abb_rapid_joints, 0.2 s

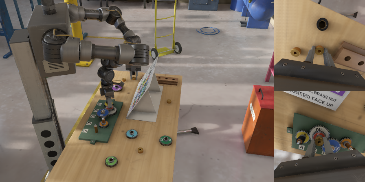R joints 81 5 -126 129 -65 -29 24, 286 -115 81, 0 0 -100, 11 -99 0, 26. L joints 80 25 -124 83 -51 -5 42, 516 248 14, 0 -1 -100, 95 -30 0, 28. Torso joints 925. Base. Camera 204 -1325 988, 17 81 -56, 97 -22 -2
T_ROB_R: MoveAbsJ [81.5,5.4,-125.5,129.1,-65.3,-28.9,23.6], vmax, fine, tool0;
T_ROB_R: g_MoveTo 26.4;
T_ROB_L: MoveAbsJ [79.6,25.1,-124.2,83.0,-50.5,-4.6,41.6], vmax, fine, tool0;
T_ROB_L: g_MoveTo 28.1;
Set_torso [924.6];
Set_base [0.0,0.0,0.0];

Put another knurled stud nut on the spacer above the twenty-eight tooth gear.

T_ROB_R: MoveAbsJ [80.8,5.9,-124.8,128.7,-66.1,-29.0,51.3], vmax, fine, tool0;
T_ROB_R: g_MoveTo 1.0;
T_ROB_L: MoveAbsJ [79.6,25.0,-124.2,82.8,-50.5,-4.5,41.5], vmax, fine, tool0;
T_ROB_L: g_MoveTo 0.0;
Set_base [0.1,0.0,0.0];
